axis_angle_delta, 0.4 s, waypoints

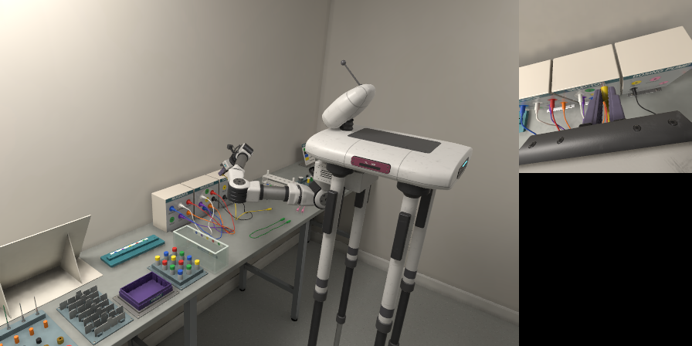R 857 -46 250, 70 -1 -71, -2 -100 0, 12. Base. Camera -394 1360 966, 54 -76 -35, -80 -60 6

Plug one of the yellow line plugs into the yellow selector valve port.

position: -0.2 5.2 -10.1; rotation: -0.01 1.00 -0.02 4.6; gripper: 0.0
